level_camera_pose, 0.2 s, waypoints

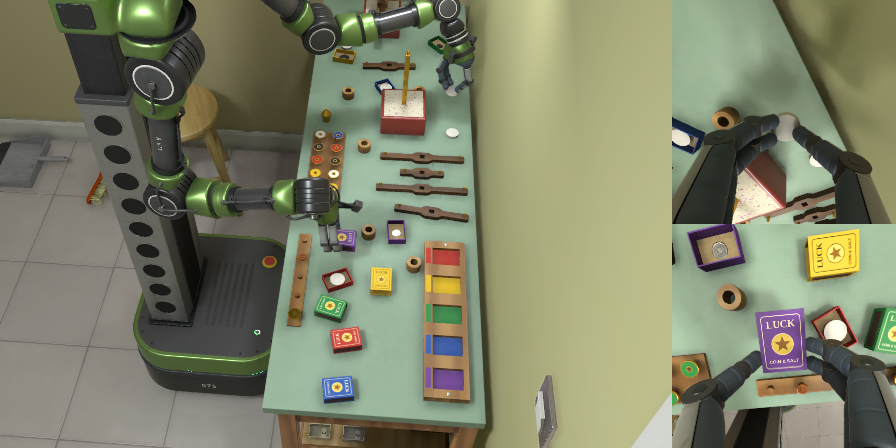R -5 1422 1126, 18 98 -2, -10 0 -100, 43, tips 0 -31 145, 12 30 146, -12 30 146. L 329 1419 1671, -4 100 0, 76 3 -65, 15, tips 0 18 145, 12 -14 147, -12 -14 147. Base. Camera 2259, 0 77 63, 100 0 0
R499856532518598498490500400043t500500500i500500500m500500500 L582855668496600500576503435015t500500500i500500500m500500500 B500500500

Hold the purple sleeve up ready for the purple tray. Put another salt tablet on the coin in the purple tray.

R499856532517598498490500400028t500509498i500491498m500493499 L575847648492600500561505421000t500490496i500507497m500508497 B500499500
